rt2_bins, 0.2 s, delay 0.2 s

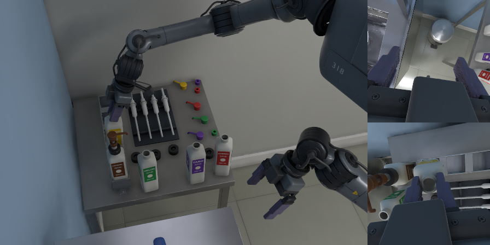R 466 -589 1020, 37 -7 -93, -34 -94 -7, 27. L 349 -3 1185, 47 -15 -87, -30 -96 0, 94. Base. Camera 864 371 2243, -36 -51 -78, -81 58 0

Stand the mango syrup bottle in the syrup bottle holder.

0 129 129 125 128 128 128 255 128 128 128 128 128 128 0 128 128 128
